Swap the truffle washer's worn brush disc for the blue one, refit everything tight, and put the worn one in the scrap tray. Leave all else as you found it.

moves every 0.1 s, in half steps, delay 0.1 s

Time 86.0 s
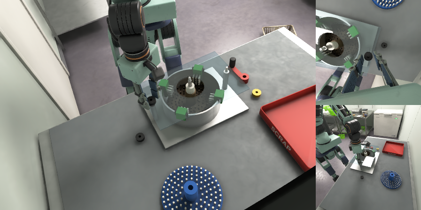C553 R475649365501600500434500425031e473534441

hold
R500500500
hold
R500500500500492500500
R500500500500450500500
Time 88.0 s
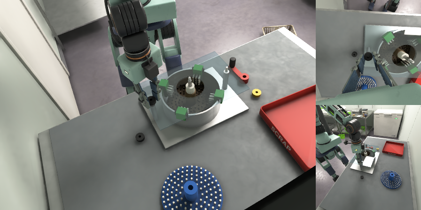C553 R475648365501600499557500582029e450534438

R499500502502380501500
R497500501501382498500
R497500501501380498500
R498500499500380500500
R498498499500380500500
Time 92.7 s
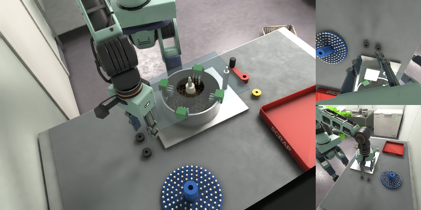C553 R471648342501600499421501562053e439551422

R533466564502516501500
R545472587500522500509
R552474602500524500500
R552476609503526499500
R554478609503528499500
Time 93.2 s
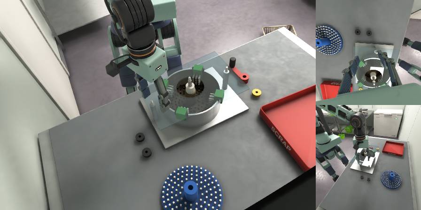C553 R482639364500600499434501575068e444534438

R554478607503528499500
R551480600503524499500
R545490587502522501500
R533510564502516501500
R524532544503510499500
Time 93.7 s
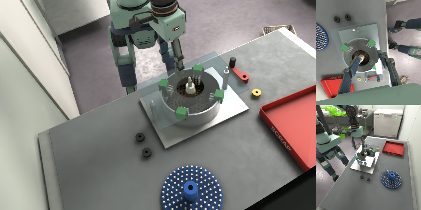C553 R495635390500600499454501589068e451523455

R515554527503506499500
R509566516503504499500
R503556508
R501538503
R500522500
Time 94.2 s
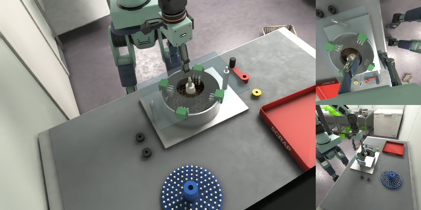C553 R498649396501600500458500591068e452526449

R500514500500500500476
R500506500
hold
hold
hold
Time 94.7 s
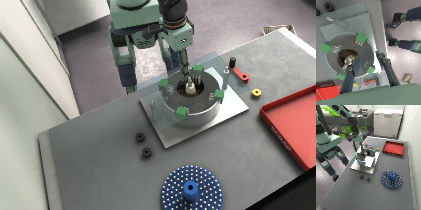C553 R498651396501600500458500591055e453527448

hold
hold
hold
R500480500
R500460500
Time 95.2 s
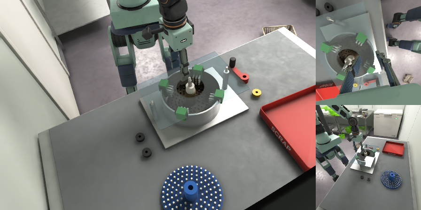C553 R498650396500600501458499591054e452526448

R501442498
R498434499498502499500
R494430493498506499500
R487436489498512499500
R472454474498524499500
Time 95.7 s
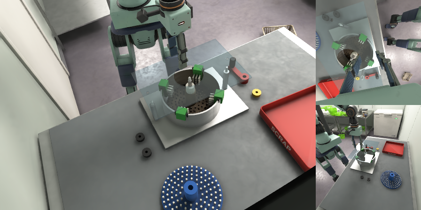C553 R497634395501600501462500592054e452522458

R453474460498536499500
R433496441498552499500
R420510430498564499500
R415520426498568499500
R412526422497570501500
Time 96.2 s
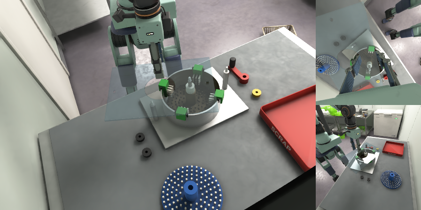C553 R479633379501600501512499599054e448525452

R412532424497568501500
R418536429497564501500
R433540441497552501500e478534457
R444546450497544503500e480534458
R449562456497540503500e485538456
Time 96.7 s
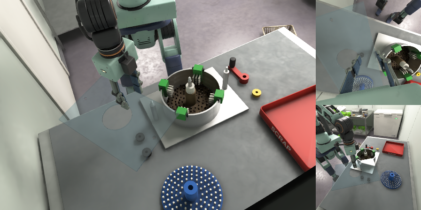C553 R459644361502600502563498578054e442535438

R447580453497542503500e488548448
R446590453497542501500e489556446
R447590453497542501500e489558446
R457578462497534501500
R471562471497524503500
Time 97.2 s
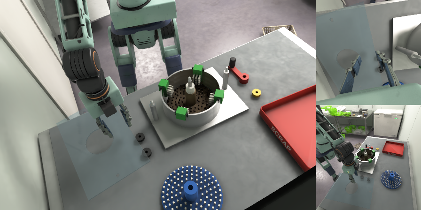C553 R445667349502600502588497548054e438551423

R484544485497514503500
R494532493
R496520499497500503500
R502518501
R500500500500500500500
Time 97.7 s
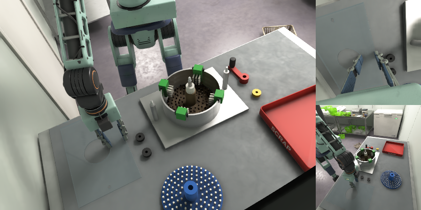C553 R442675347500600499591500542044e438555419

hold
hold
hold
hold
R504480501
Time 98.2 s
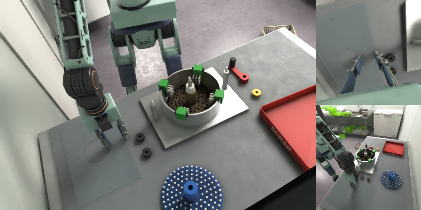C553 R442675347501600500591499542044e438555419

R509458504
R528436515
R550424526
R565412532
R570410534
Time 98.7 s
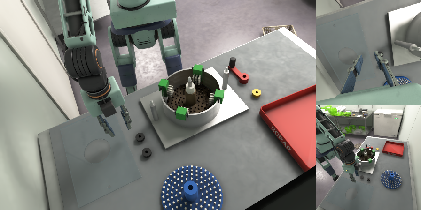C553 R452657352501600499590500543044e443543428

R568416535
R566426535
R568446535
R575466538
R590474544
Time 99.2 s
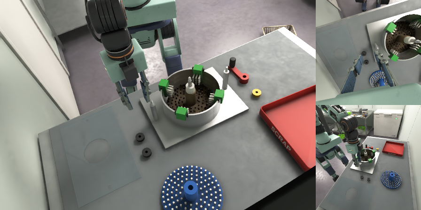C553 R471640362501600499590500543044e451532439

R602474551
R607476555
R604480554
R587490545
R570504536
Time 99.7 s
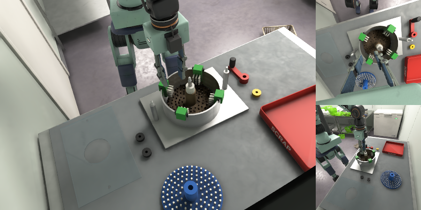C553 R498634376501600499591500543044e461527447

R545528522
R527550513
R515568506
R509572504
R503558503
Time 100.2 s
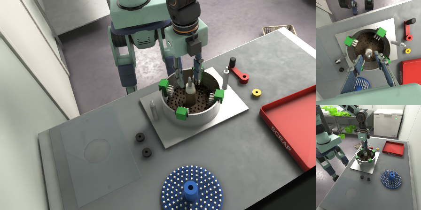C553 R506648380501600500591499543044e466531442

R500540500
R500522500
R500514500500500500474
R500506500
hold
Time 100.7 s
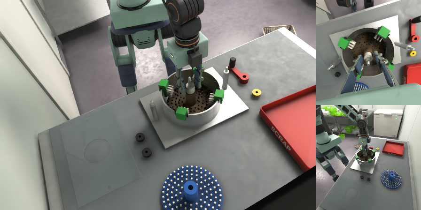C553 R506654380501600500591499542033e466533439

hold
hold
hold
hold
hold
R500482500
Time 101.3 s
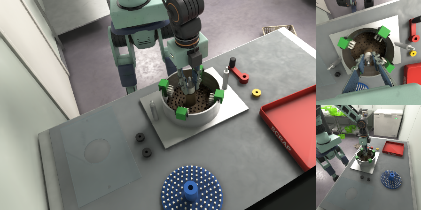C553 R506654380501600500591499542027e466533439

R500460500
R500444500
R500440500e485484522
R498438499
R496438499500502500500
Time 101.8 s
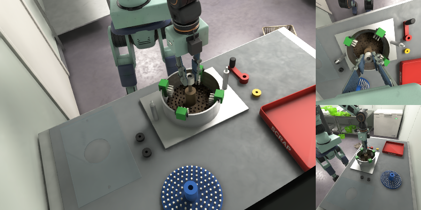C553 R506640380501600500590499543027e464529445

R484440496502504501500
R469448492502506501500
R449472487500510500500
R432496482500516500500
R414522477500520500500
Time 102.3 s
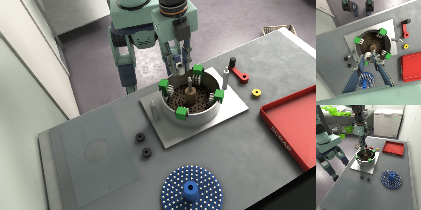C553 R495630377501600500594499535027e460526450

R399536473500522500500
R394540473500522500500
R396540474500522500500
R412538478499518502500
R433538484499514502500
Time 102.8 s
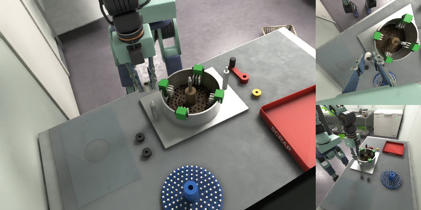C553 R469640370502600500599498516027e452528445

R452554490499510502500
R461576489500508500500
R463596490500508500500
R463600490500508500500
R468590494499508502500
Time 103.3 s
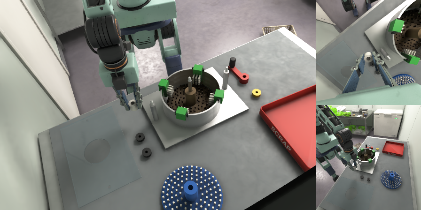C553 R457662367501600501600499507027e448537434

R476568495497506501500
R486550497
R494534498
R500520500500500500500
R501512503
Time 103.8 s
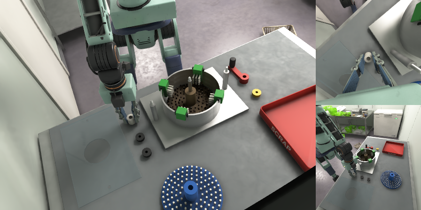C553 R453675366501600500600499504027e447543428

R500506500
hold
hold
R500500500
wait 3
R500500500500500500517
hold
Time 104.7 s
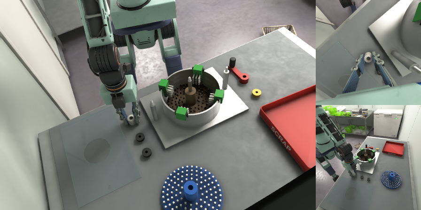C553 R453675366501600500600499504028e447543428

hold
hold
hold
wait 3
R500482500
R500462500
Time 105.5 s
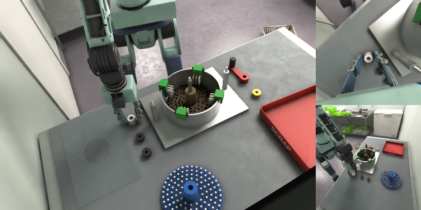C553 R453675366501600500600499504044e447542428

R507438505500502500500
R513422510500506500500
R525408518500510500500
R535404525502514501500
R537412525502514501500
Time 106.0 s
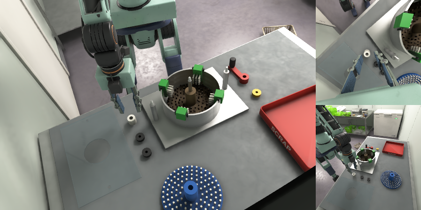C553 R457655369501600500600499499044e450531441

R535430525502514501497
R537456527501514498497
R545482533501516498500
R561498541502522501500
R575506551502528501500
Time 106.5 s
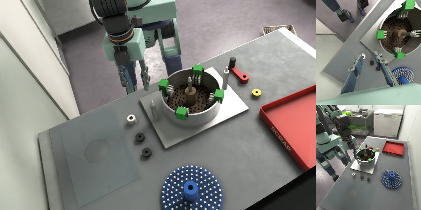C553 R469641377501600500599499484041e456525451

R568516551500526500500
R555526541500520500500
R534540524501512498500
R517550511501506498500
R507544505
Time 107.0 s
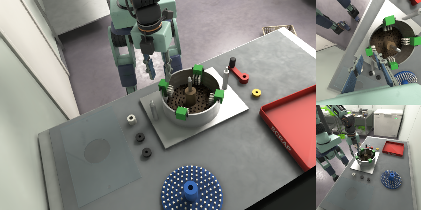C553 R483649387501600500594499466041e461525452

R501530503
R500520500500500500500
R498512499500500500475
hold
hold
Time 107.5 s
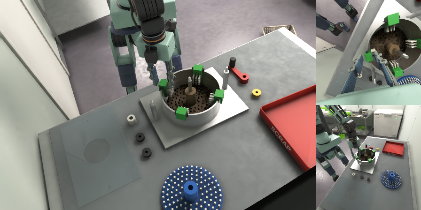C553 R484655388501600500594499466038e462526449

R500500500
hold
hold
hold
hold
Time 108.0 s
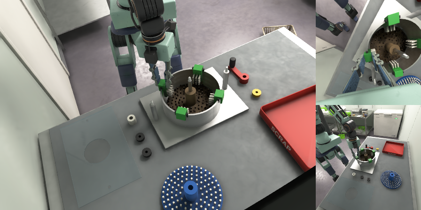C553 R484655388501600500594499466025e462526449

R500480500
R500458500
R500442500
R498436499
R494434498
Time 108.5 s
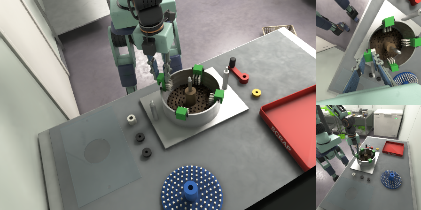C553 R484644388501600500594499466025e461523456

R487436499
R468450498
R451470498
R443502497
R449536499
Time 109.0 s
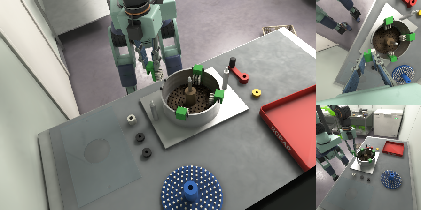C553 R474634387501600500594499466025e457520462

R461570500
R474592501
R481592499
R487580501
R492558503
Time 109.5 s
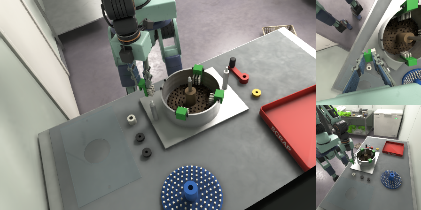C553 R467656387501600501594499466025e456525450

R496538500
R498522499
R500514500
hold
hold
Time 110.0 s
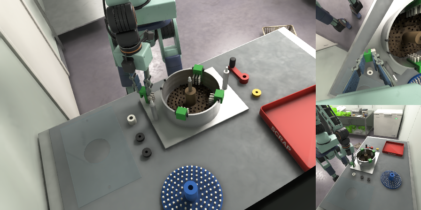C553 R466662387501600500594499466025e456528446

R500502500500500500517
hold
hold
hold
hold
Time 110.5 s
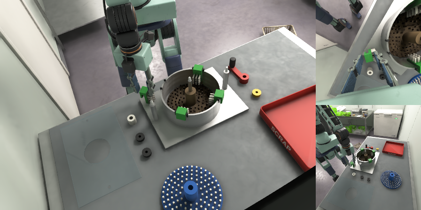C553 R466662387501600500594499466042e456528446

hold
R500496500
R500478500
R503458499500498500500
R510442491500486500500
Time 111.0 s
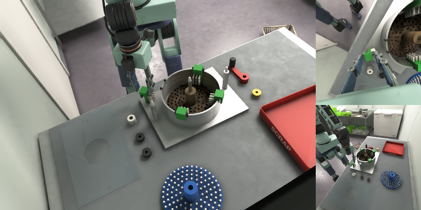C553 R466657387501600500594499467042e456526449

R521438480500470500500
R540440460500444500500
R555450447500422500500e495512479
R562462441502412501500
R560474440500412500500
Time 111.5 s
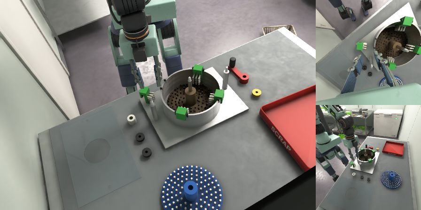C553 R478643376500600500597499522042e456527448

R566490436499406497500
R571502434499398497500
R565514438500404500500
R557524449498422499500
R539540466498448499500
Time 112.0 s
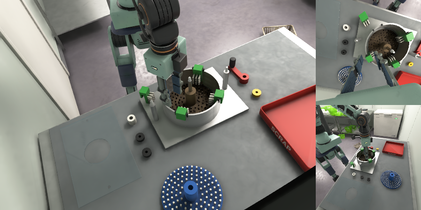C553 R495644360500600501547499588042e458539432

R521552480498470499500
R508548490499486497500
R503536499
R499522502
R499514502498502499474
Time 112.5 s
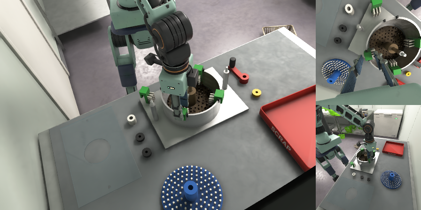C553 R498655358501600501534499594042e459545426

R500506500
hold
R500500500
hold
hold
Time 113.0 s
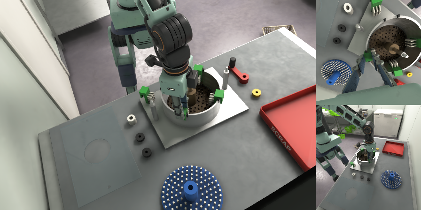C553 R498655358501600500535499594025e459545426

hold
hold
R500480500
R500458500
R500442500
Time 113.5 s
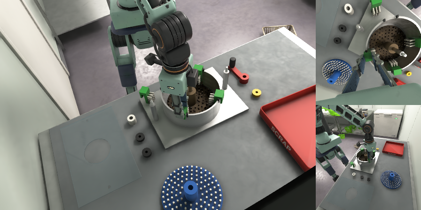C553 R498651358501600500535499594025e459543427

R499438497
R496434494
R489436489
R477448476
R467470463
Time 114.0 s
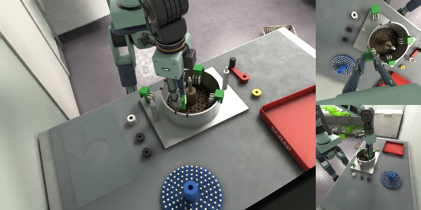C553 R495634355501600500534500594025e458539431

R463506457
R464536460
R473570470
R482592480
R487594489
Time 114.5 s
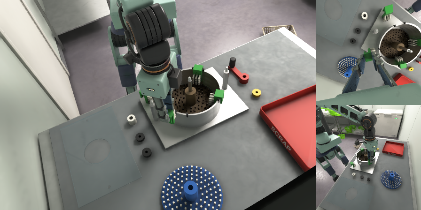C553 R487647346501600501535499594025e455548423

R490582492
R496556494
R499538497
R498522499
R500514500
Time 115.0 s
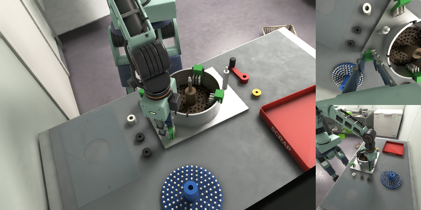C553 R486661344501600500534499594025e455554418

hold
hold
R500504500502500501517
hold
hold
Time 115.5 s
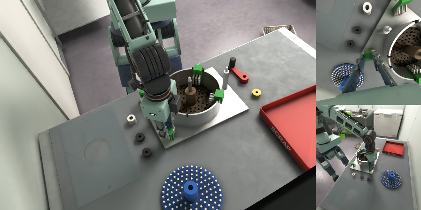C553 R486662344501600501535499594038e456555418

hold
hold
hold
R500478500
R502454501500502500500
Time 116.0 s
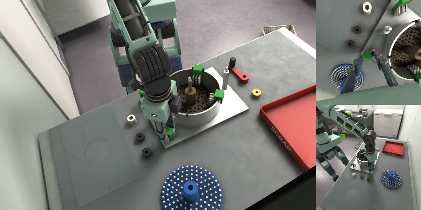C553 R486661345501600501535499594042e455554418

R512438507498514499500
R528438517500528500500
R547450529499550502500e524466527
R565468543502570501500e536468529
R584478555502588501500e553468534
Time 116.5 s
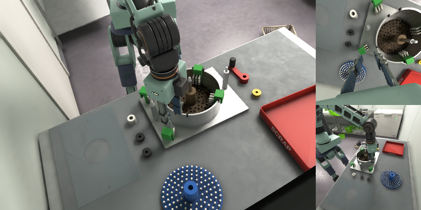C553 R495647351501600500565499576042e461545425

R598482562502602501500
R602482564500608500500
R598484562500608500500
R582494554500592500500
R567510543502574501500
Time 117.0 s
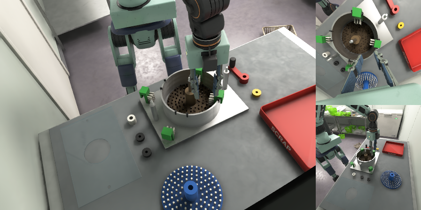C553 R521643367501600500600499492042e478538436

R547532529502552501500
R528550517500530500500
R512550507501514498500
R502538501
R498522499
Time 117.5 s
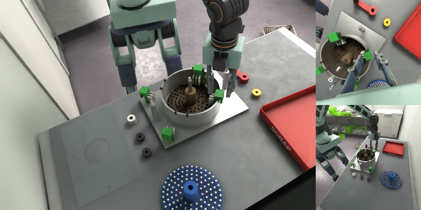C553 R528653372501600501594499465042e484542435

R500514500500498500474
hold
R500502500
hold
hold
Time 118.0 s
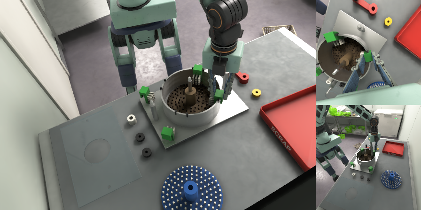C553 R528655372501600501594499466026e484542435

hold
hold
R500500500
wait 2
R500480500
R500458500
R500442500
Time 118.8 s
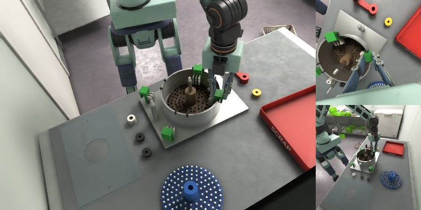C553 R528652372501600501594499466025e483541436

R501436498
R504432500
R513436501
R533450502
R551472503
